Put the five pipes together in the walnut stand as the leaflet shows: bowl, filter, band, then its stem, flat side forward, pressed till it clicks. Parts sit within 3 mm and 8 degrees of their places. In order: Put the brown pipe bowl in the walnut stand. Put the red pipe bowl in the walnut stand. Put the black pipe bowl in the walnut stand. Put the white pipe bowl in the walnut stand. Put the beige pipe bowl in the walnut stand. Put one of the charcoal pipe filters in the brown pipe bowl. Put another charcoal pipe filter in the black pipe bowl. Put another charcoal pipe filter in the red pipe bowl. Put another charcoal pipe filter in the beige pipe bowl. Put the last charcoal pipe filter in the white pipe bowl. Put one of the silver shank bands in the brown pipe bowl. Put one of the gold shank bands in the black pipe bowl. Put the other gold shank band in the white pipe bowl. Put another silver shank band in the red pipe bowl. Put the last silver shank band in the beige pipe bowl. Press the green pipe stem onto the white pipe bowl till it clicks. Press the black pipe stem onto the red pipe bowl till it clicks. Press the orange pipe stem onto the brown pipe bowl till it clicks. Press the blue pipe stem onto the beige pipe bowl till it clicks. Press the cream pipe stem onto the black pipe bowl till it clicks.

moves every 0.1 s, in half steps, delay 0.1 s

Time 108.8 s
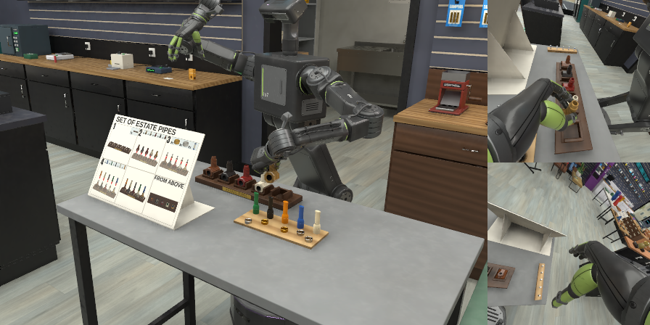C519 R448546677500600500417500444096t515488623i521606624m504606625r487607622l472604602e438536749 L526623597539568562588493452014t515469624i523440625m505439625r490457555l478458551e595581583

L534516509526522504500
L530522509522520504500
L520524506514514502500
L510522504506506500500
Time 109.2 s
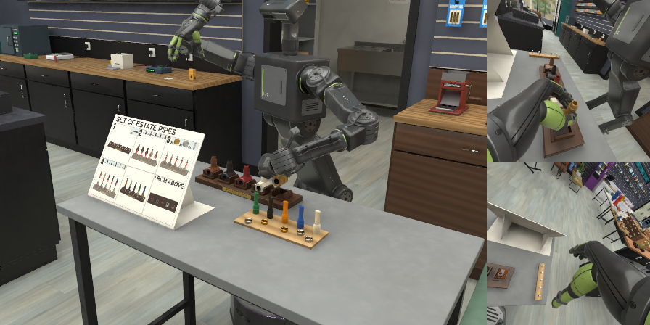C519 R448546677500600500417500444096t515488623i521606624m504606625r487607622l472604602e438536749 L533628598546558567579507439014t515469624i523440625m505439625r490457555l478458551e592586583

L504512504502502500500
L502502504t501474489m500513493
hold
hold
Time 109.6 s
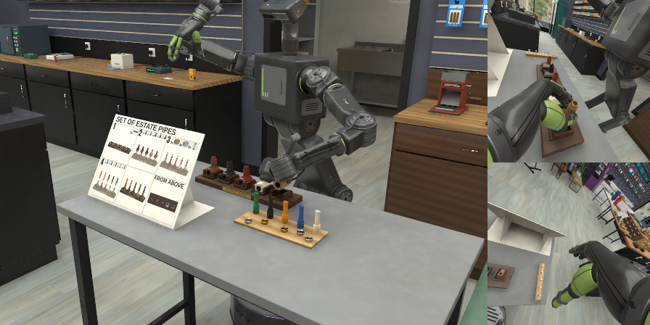C519 R448546677500600500417500444096t515488623i521606624m504606625r487607622l472604602e438536749 L534630598547557567578508438014t515469624i523440625m505439625r490457555l478458551e591588583

hold
L500498502
L498498502
hold
hold
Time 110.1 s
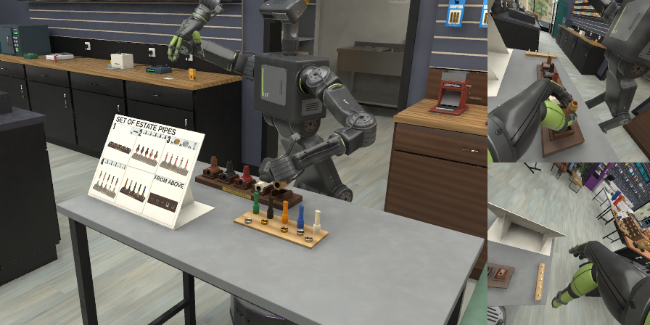C519 R448546677500600500417500444096t515488623i521606624m504606625r487607622l472604602e438536749 L533630598547557567578508438014t515469624i523440625m505438625r490457555l478458551e591588583

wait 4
L500498502498502498500
L498500500498506494500
L498500500498506492500
L498500500498506494500
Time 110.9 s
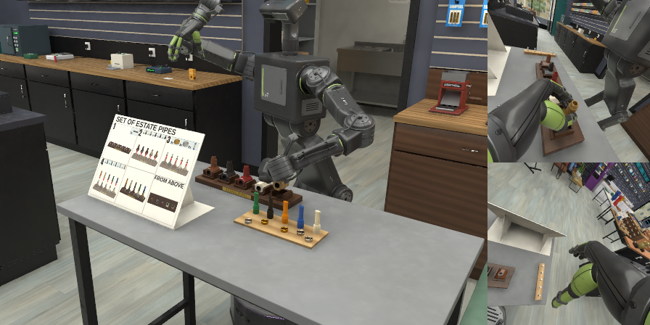C519 R448546677500600500417500444096t515488623i521606624m504606625r487607622l472604602e438536749 L533631598551556565577505436014t515469624i523440625m505438625r490457555l478458551e589589583

L498502502
L500504502500502498500
L502508502
L502514504
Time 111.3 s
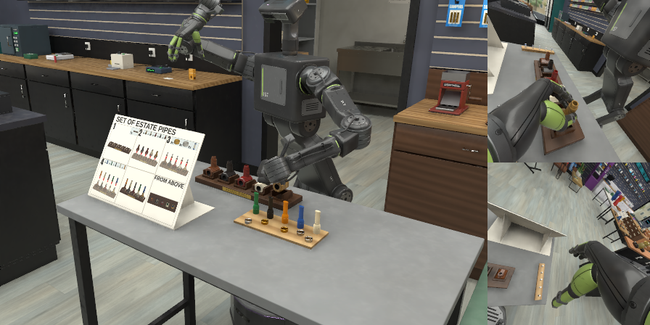C519 R448546677500600500417500444096t515488623i521606624m504606625r487607622l472604602e438536749 L533632597554555564575503434014t515469624i523440625m505438625r490457555l478458551e587590583

L502518506
L504518508e498500500
L504518506
L502516504t500474490i498513495m500513494
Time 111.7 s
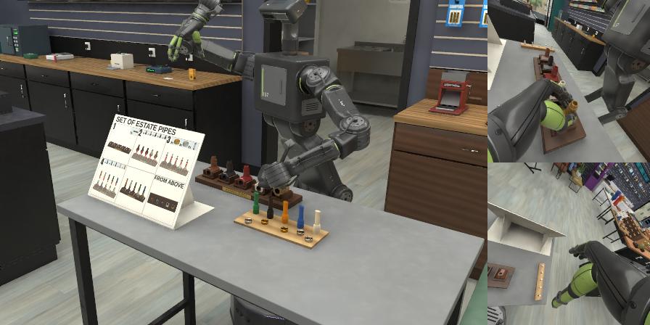C519 R448546677500600500417500444096t515488623i521606624m504606625r487607622l472604602e438536749 L533636598554555564575503434014t515469624i523440625m505438624r490457555l478458551e587591583

L500510504
L500504504
hold
hold
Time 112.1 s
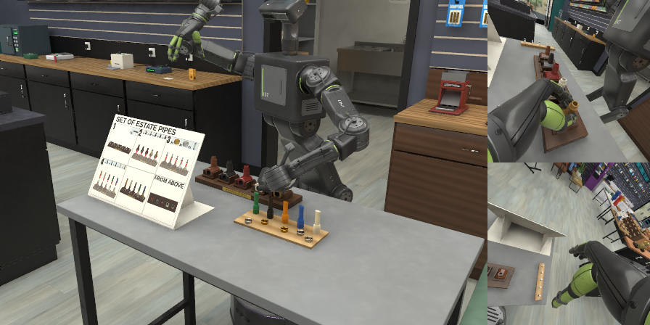C519 R448546677500600500417500444096t515488623i521606624m504606625r487607622l472604602e438536749 L533638598553555564575503434014t514469624i523440625m505439624r490457555l478458551e586591583

hold
Lt500486496i499507498m500507498
Lt500499500i500501500m500501500
Lt500502500i500498500m500498500
Lt500504500i500496500m500496500
Lt500504500i500495500m500495500
L502498502t500503500
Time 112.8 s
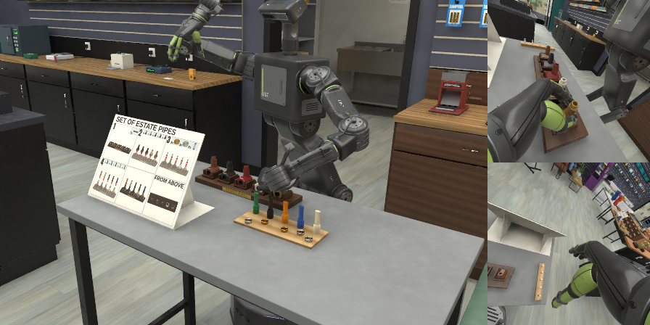C519 R448546677500600500417500444096t515488623i521606624m504606625r487607622l472604602e438536749 L533638598554555564575503434021t514472624i523437625m505436625r490457555l478458551e586591583

Li500497500m500499500r500502502l500501502
Li500498500m501499500r500501504l500501503
L500480502t501503500i500495500m501496500r500502507l501502506
L500450504l500501504
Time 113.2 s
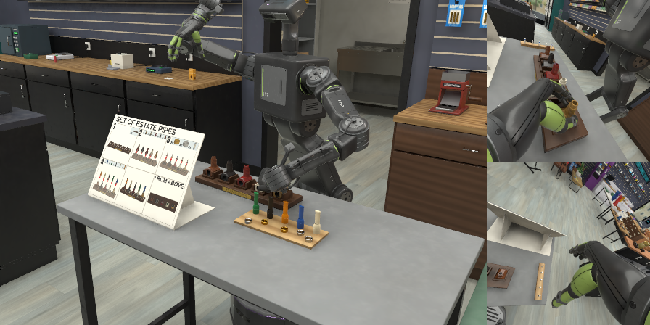C519 R448546677500600500417500444096t515488623i521606624m504606625r487607622l472604602e438536749 L534638598554555564575503434026t514475624i523433626m506433625r490458558l478459553e586591583

L500428504r500501503
L502420502t500501500i501499500r500500502l500500502
L502428502r500500502
L500450504
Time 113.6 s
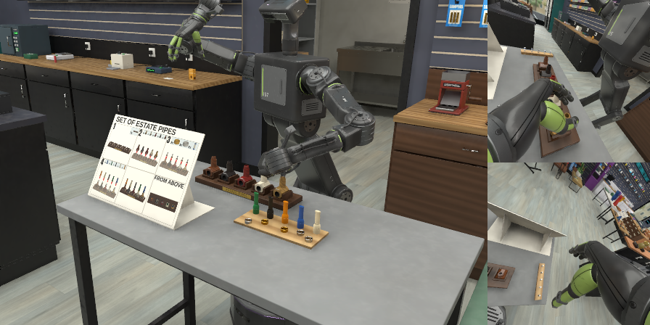C519 R448546677500600500417500444096t515488623i521606624m504606625r487607622l472604602e438536749 L534623598553556564575503434033t515477624i524429626m506429625r490459563l478460557e589586582

L500472502r500500502l501500502
L500488502
hold
Lr500501501
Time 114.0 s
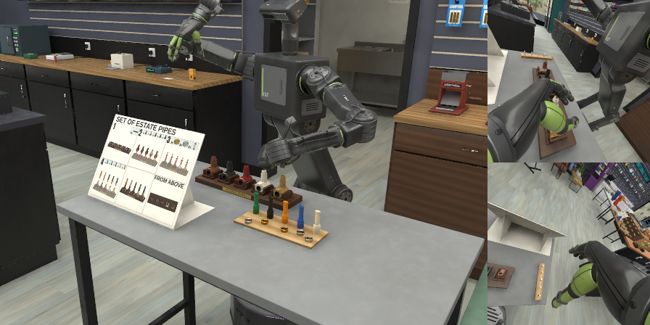C519 R448546677500600500417500444096t515488623i521606624m504606625r487607622l472604602e438536749 L533618598554555564575503434033t515477624i524429626m506429625r490459565l479460559e590584582

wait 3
Lt500504501i499495501m500504498
Lt500514502i497483502m499517487
Lt500526501i495473501m499526469
Lt500530498i493472497m500523460
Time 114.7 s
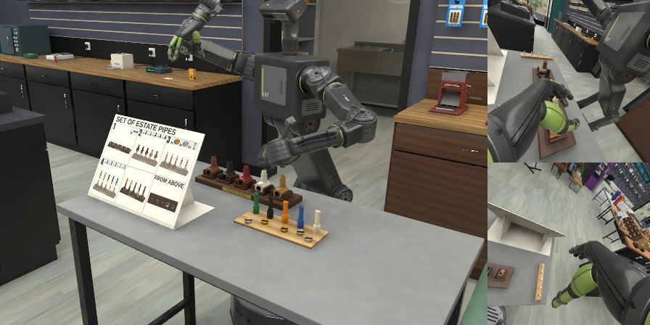C519 R448546677500600500417500444096t515488623i521606624m504606625r487607622l472604602e438536749 L533618598554555564575503434041t515485626i522419628m506440618r490460566l479460559e590584582

Lt500522497i494481496m501511467
Lm501502480
Lm500500491
Lm500500495
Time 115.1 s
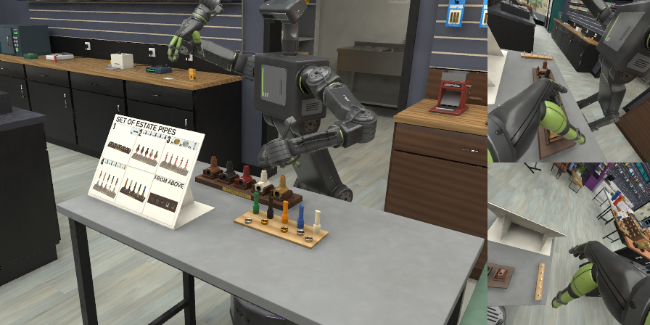C519 R448546677500600500417500444096t515488623i521606624m504606625r487607622l472604602e438536749 L533618598554555564575503434069t515511623i516396624m506457578r490460566l479460559e590584582

L498498506t500495501i499506501
L480500526494498504500t500487501i499512501
L459504549488494508500t500485501i499512501
L443506569484492510500t500488500i500508499
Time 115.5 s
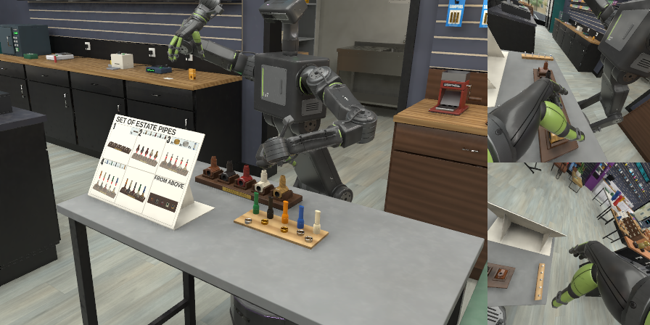C519 R448546677500600500417500444096t515488623i521606624m504606625r487607622l472604602e438536749 L530619601552558563576502435057t515503625i515405626m506457574r490460566l479460559e590585582

L433506579482492512500t500489500i500508499e482504498
L429508585480492512500t500487500i500510500e472504496
L429508583480492512500t500487500i500512500
L429508583480490512500t500489500i500512500
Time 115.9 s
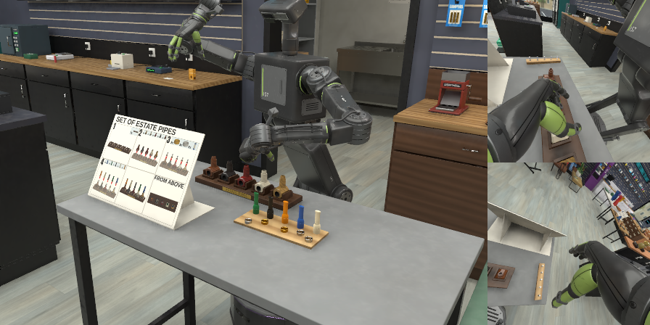C519 R448546677500600500417500444096t515488623i521606624m504606625r487607622l472604602e438536749 L515622618544570556579499439036t515488625i515416625m506457574r490460566l479460559e587586582

L429508583480490514500t500491500i500512500
L429508585480490514500t500492500i500512500
L429508585480490514500t500491500i500508500
L429510583480492512500t500497500i500506500
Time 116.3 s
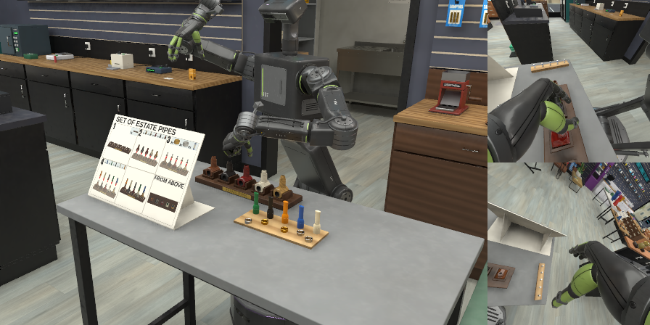C519 R448546677500600500417500444096t515488623i521606624m504606625r487607622l472604602e438536749 L497625637533583546584497445016t515476625i515432626m506457574r490460566l479460559e572591582

L429510583480492512500t500496500i500504500e416512511
L429510585480492514500t500498499i500504499e412508514
L429508585480490514500t501489497i502511497m500500498r500500498l500500499
L429510585480490512500t500497499i500504499m500499500r501500500l500501500
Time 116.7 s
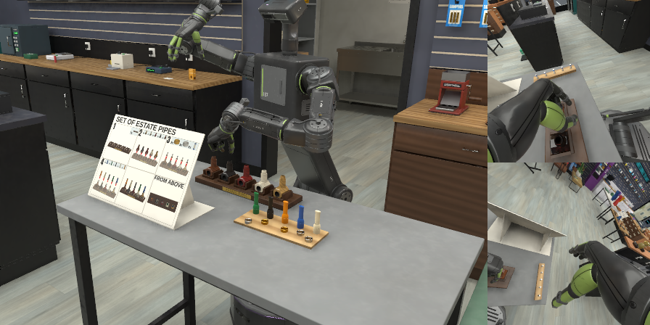C519 R448546677500600500417500444096t515488623i521606624m504606625r487607622l472604602e438536749 L482628652525590536586497450010t515472624i515436625m506457574r490460566l479460559e558593584

L429510583480492514500t501492498i501508498m500500498r500500498l500500499
L431512581480492514500t501490497i501510497m500500497r500500497l501500497
L431512583480490512500t499503501i499494501m500500501r500500501l500500501
L429512583478490512500
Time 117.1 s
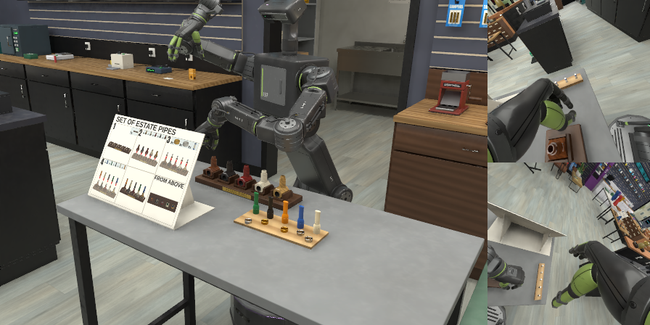C519 R448546677500600500417500444096t515488623i521606624m504606625r487607622l472604602e438536748 L466631669515596523590497456000t516462621i517447622m506457571r490460563l479461557e537595593

L429512583478492514500t499509503i498489503m500500502r500500502l500500502
L429514581480492514500m500500501r500500501
L431516579480490512500e424492587
L441524569482492512500
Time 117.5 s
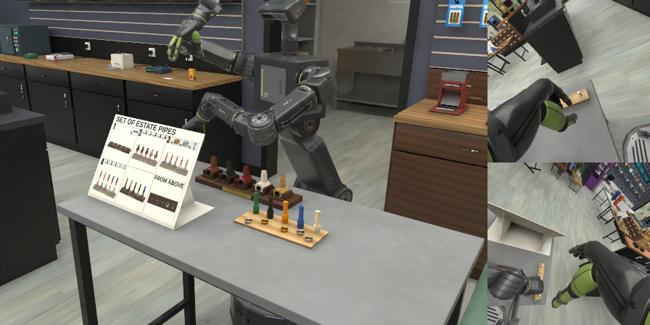C519 R448546677500600500417500444096t515488623i521606624m504606625r487607622l472604602e438536748 L450634687506599509592498461009t515470624i515436625m506457574r490460566l479461559e517596609

L451530555484494510500
L471532534490496506500
L490526512496498504500
L500516498
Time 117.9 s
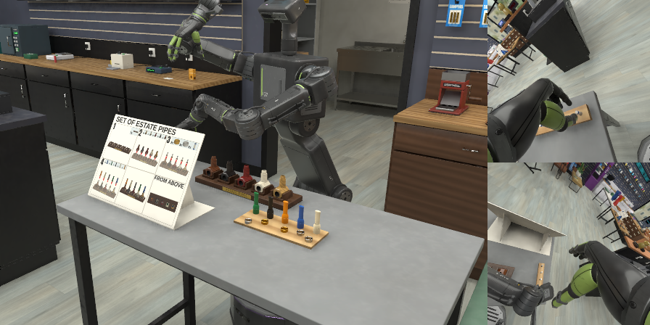C519 R448546678501600500417500444096t515488623i521606624m504606625r487607622l472604602e438536748 L440640697501600500594499465009t515471624i515436625m506457574r490460566l479461559e507596625

hold
hold
hold
hold
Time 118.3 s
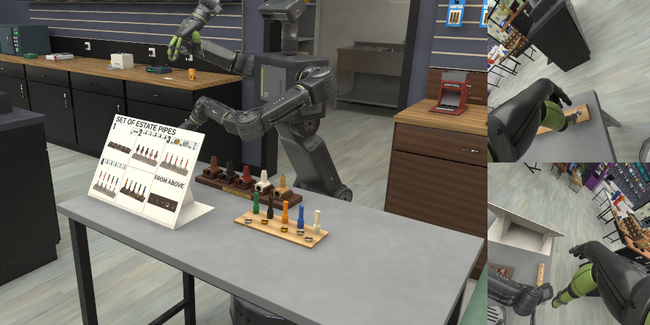C519 R448546677500600500417500444096t515488623i521606624m504606625r487607622l472604602e438536748 L440642697500600500594500465009t515471624i515436625m506457574r490460566l479461559e507597625

L502498500
hold
L504498498
hold
L504498498
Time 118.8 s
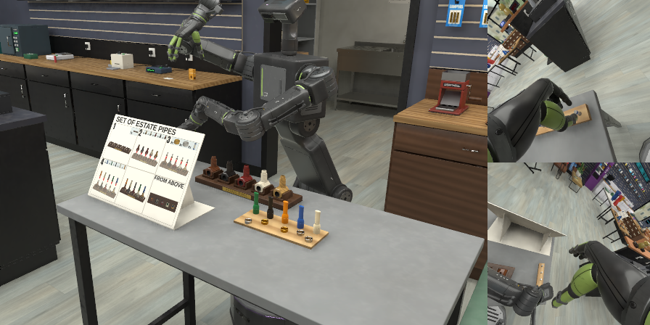C519 R448546677500600500417500444096t515488623i521606624m504606625r487607622l472604602e438536748 L440642697500600500594500465009t515471624i515436625m506457574r490460566l479461559e507597625

hold
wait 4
L504502500
L506506500
L506510498
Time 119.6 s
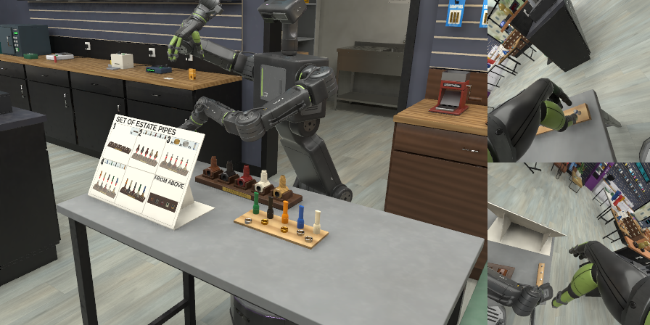C519 R448546677500600500417500444096t515488623i521606624m504606625r487607622l472604602e438536748 L440643697500600500594500465009t515471624i515436625m506457574r490460566l479461559e507597625

L504512498
L504514500
L502514500t500499500i500501500
L502510500t501495499i501504499m500500498r500499498l500500499
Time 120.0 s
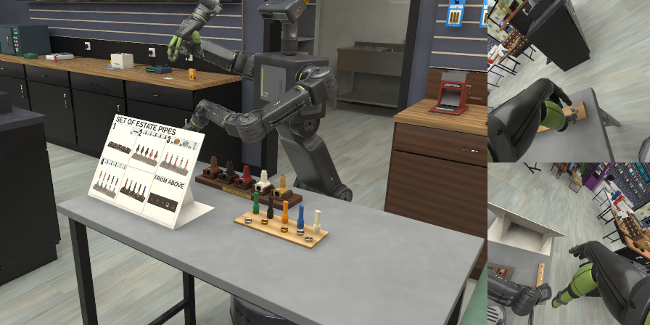C519 R448546677500600500417500444096t515488623i521606624m504606625r487607622l472604602e438536748 L441646697500600500594500465009t515471624i515436625m506457574r490460566l479461559e508599625

L502504500t500499500i500501500m499500500r500499500l501500500
Lt500496499i500504499m500500499r500500499l500500499
Lm500500498r500500498l500500498
Lt500497500i500503500m500500501r500500501l500500501
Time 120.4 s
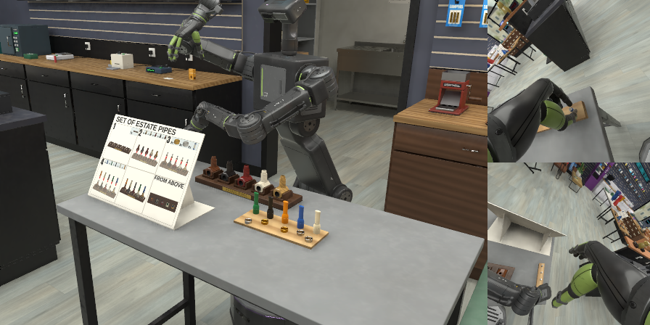C519 R448546677500600500417500444096t515488623i521606624m504606625r487607622l472604602e438536748 L441647697500600500594500465003t515467624i516440625m506457573r490460565l479461558e508600626

Li500502501
Lt500498501i500502501m500500502
Lt500497500i501504500
Lt500496500i501505500
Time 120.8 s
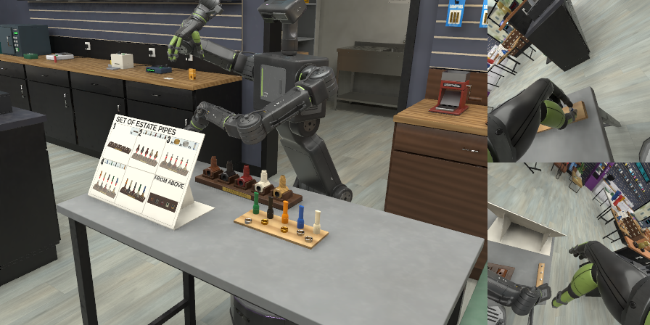C519 R448546677500600500417500444096t515488623i521606624m504606625r487607622l472604602e438536748 L441647697500600500594500465001t515465624i516442626m506457574r490460566l479461560e508600626

Lt500496500i501505500
Lt500497499i500504499m500500499r500500499l500500499
Lt500496499i500504498m500500497r500500497l500500497
Lt500496498
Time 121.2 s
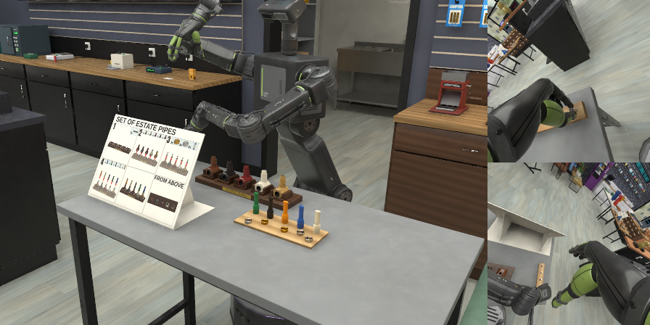C519 R448546677500600500417500444096t515488623i521606624m504606625r487607622l472604602e438536748 L441647697500600500594500465000t515464625i516444626m506457574r490460566l479461559e508600626

Lm500500497r500500497
Lm500500497r500500497l500499498
hold
hold
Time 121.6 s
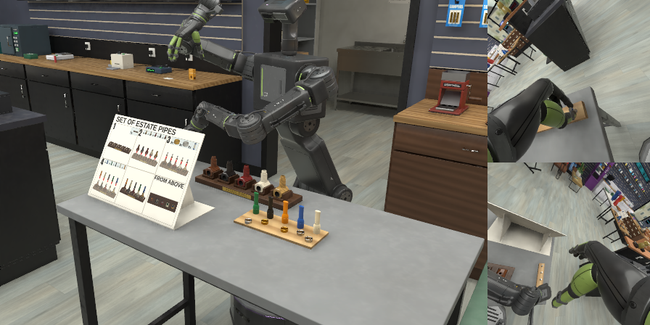C519 R448546677500600500417500444096t515488623i521606624m504606625r487607622l472604602e438536748 L441647697500600500594500465000t515464624i516444625m506456570r490460562l478460556e508600626

L504484498
L506468496
L512454484500504500500
L523446466500508500500e509468456
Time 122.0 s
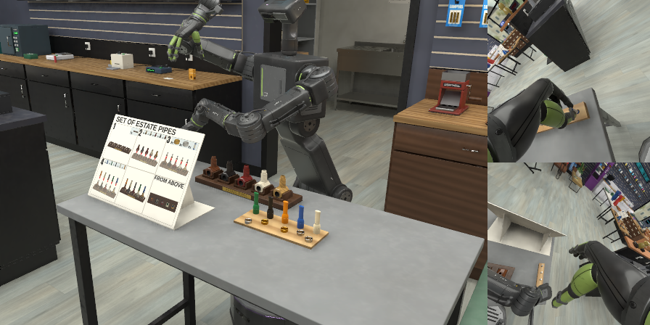C519 R448546677501600500417500444096t515488623i521606624m504606625r487607622l472604602e438536748 L442641696500600500593500464000t515464624i516444625m506456569r490460561l478460556e508597623

L539446441500514500500e525466430
L549452423500520500500e543472417
L555458417500522500500e555474415
L557458415500522500500
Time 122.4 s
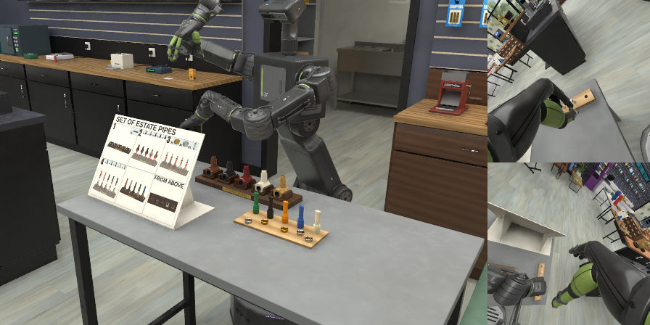C519 R448546677501600500417500444096t515488623i521606624m504606625r487607622l472604602e438536748 L450632683499600500589500454000t515464624i516444625m506456569r490460561l478460556e514592611

L558460413500522500500
L555460415502522498500
L558460413502522498500
L555464415500522500500
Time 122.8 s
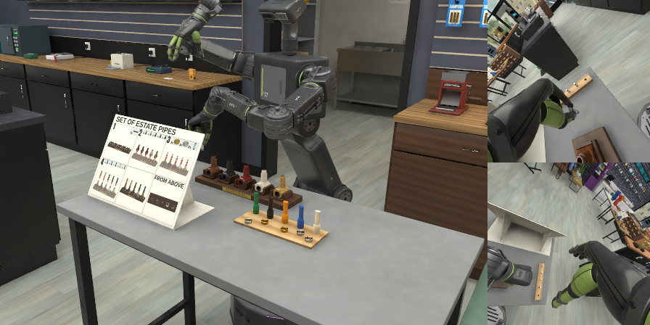C519 R448546677500600500417500444096t515488623i521606624m504606625r487607622l472604602e438536749 L462623664499600501580501440000t515464624i516444625m506456569r490460561l478460556e529586594

L553474419500520500500
L547488431500518498500
L529506456500512498500t502497499m500500499r499499499l501500499
L512516482
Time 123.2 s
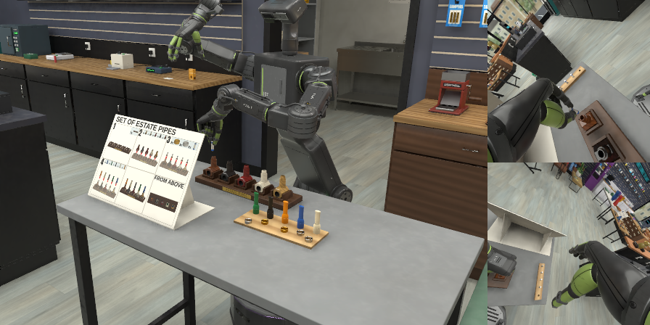C519 R448546677500600500417500444096t515488623i521606624m504606625r487607622l472604602e438536749 L472619648499600501571501429000t515464624i516444625m506456569r490460561l478460555e546582584

L504514496
hold
hold
hold
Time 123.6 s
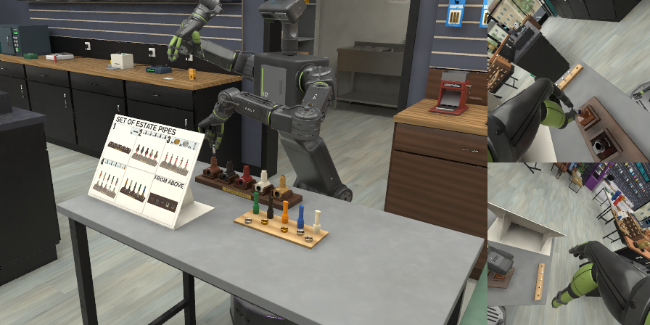C519 R448546677500600500417500444096t515488623i521606624m504606625r487607622l472604602e438536749 L473622647499600501570501429000t516464624i516444625m506456569r490459560l479460555e549584584

hold
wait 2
L498504504t499496499
L496510504502502500500
hold
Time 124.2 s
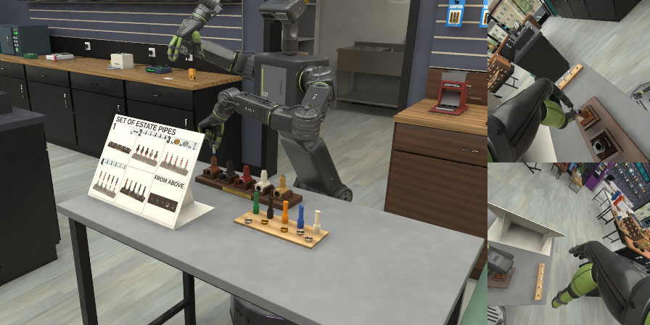C519 R448546677500600500417500444096t515488623i521606624m504606625r487607622l472604602e438536749 L473622647499600501570501429000t516464624i516444625m506456569r490459560l479460555e548584584

hold
hold
hold
hold
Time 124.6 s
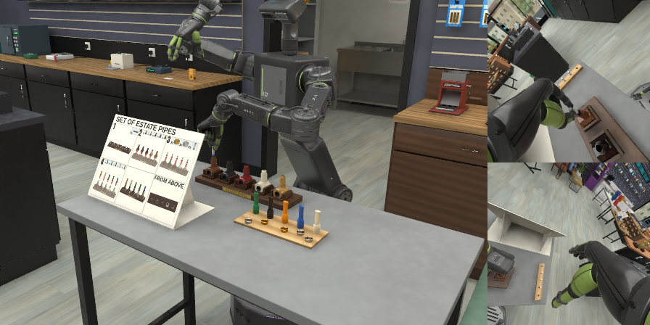C519 R448546677500600500417500444096t515488623i521606624m504606625r487607622l472604602e438536749 L472623647499600502569502428000t515464624i516444625m506456569r490459560l479460555e548585584

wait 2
L502500502
L504504502
L504506502
L504506502
L502508502
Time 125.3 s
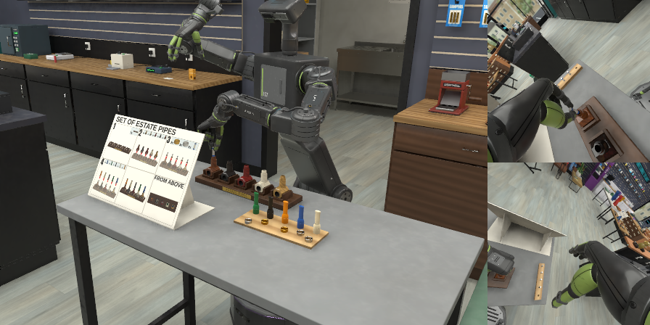C519 R448546677500600500417500444096t515488623i521606624m504606625r487607622l472604602e438536749 L473624647499600502569502428000t515464624i516444625m506456569r490459560l479460555e548585584

L502508502
L502510500
L502512500t501496499
L502512500
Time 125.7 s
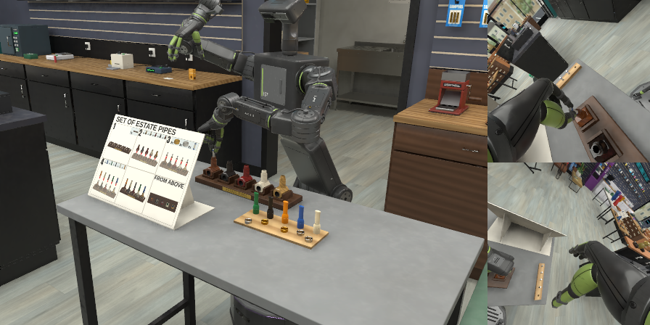C519 R448546677500600500417500444096t515488623i521606624m504606625r487607622l472604602e438536749 L473627647500600502569501428000t515464624i516444625m506456569r490459560l479460555e549587584

L502512502
L502510502
hold
L500500500
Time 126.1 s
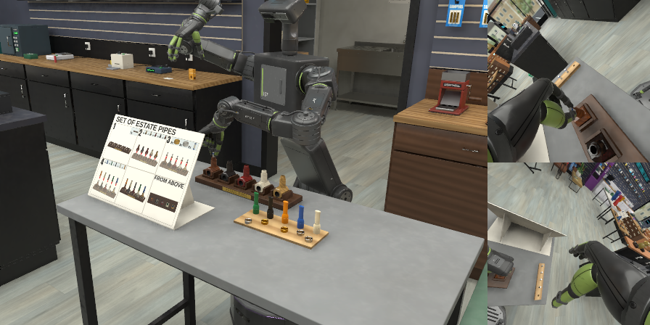C519 R448546677500600500417500444096t515488623i521606624m504606625r487607622l472604602e438536749 L473630647500600502569501428000t515464624i516444625m506456569r490459560l479460555e549588585

hold
hold
hold
Lt500498500i500502500
Lt499500500i500501500
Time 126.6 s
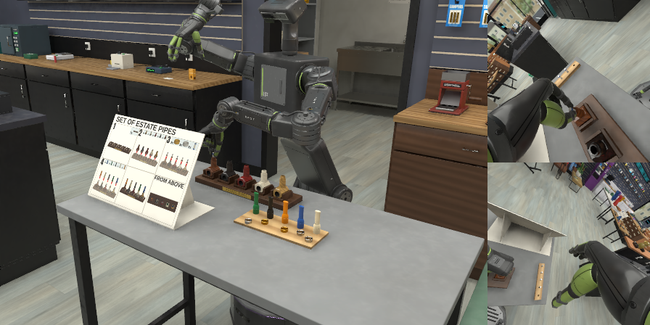C519 R448546677500600500417500444096t515488623i521606624m504606625r487607622l472604602e438536749 L473630647500600502569502428000t515464624i516444625m506456569r490459560l479460555e549588585

Lt500502500i500498500
Lt500504500i499496500
hold
L502498502t500502500i499496500m500500501r500500501l500500501
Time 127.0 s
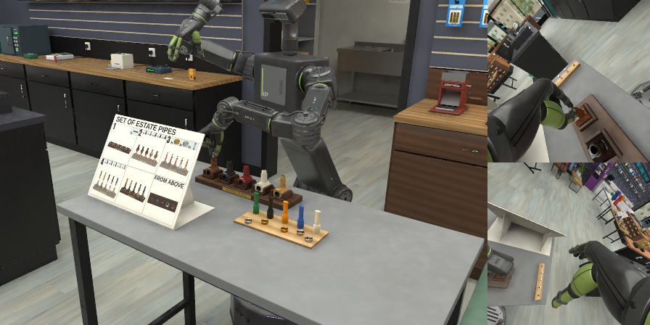C519 R448546677500600500417500444096t515488623i521606624m504606625r487607622l472604602e438536749 L472630647500600502569501428001t515466624i516442626m506456568r490459560l479460555e549588585

Lm500500502r500500502l500500502
Lm500500502
Li500499500m500500502r500500502l500500502
Lm500500502r500500502l500500502
Lm500500502r500500502
